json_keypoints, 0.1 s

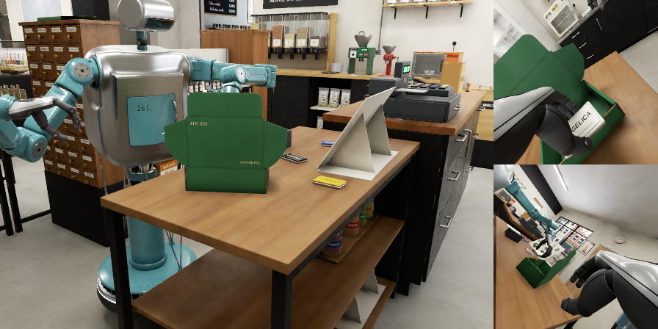R 449 -388 203, 32 56 -76, 38 66 64, 33, tips 15 23 125, 21 71 126, 4 71 125. L 512 60 126, -1 0 -100, -63 77 1, 48, tips 15 -16 124, 21 -79 125, 4 -79 125. Base. Camera 1520 -668 425, -73 61 -30, 64 77 0
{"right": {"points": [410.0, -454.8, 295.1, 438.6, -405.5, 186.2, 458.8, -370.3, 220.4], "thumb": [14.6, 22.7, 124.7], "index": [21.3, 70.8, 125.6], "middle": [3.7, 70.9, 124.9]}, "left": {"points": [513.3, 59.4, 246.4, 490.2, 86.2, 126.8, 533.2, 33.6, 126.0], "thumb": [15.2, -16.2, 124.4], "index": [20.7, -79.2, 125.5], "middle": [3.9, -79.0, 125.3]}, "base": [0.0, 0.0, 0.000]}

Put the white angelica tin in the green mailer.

{"right": {"points": [410.0, -455.1, 294.7, 438.7, -405.6, 186.0, 458.8, -370.5, 220.1], "thumb": [14.8, 22.7, 124.8], "index": [21.2, 70.7, 125.6], "middle": [3.7, 71.0, 124.9]}, "left": {"points": [543.5, 20.1, 242.4, 524.6, 39.5, 122.5, 560.8, 0.3, 122.3], "thumb": [17.3, -45.2, 117.3], "index": [20.3, -58.6, 121.5], "middle": [4.2, -68.8, 122.9]}}
